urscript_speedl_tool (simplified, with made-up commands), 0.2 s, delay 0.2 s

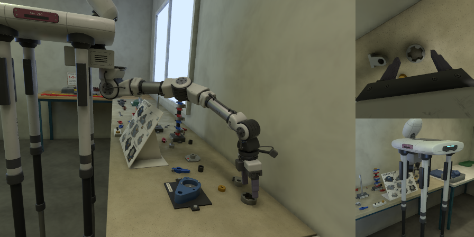R 297 401 708, 18 98 1, 7 -1 -100, 80. Base. Camera 456, 2 22 98, 100 -7 0

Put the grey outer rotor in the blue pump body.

speedl(in_tool([-0.009, 0.000, 0.050, 0.00, 0.00, 0.00]), a=5)
rq_move(70)
set_base([0.000, 0.000, 0.00])
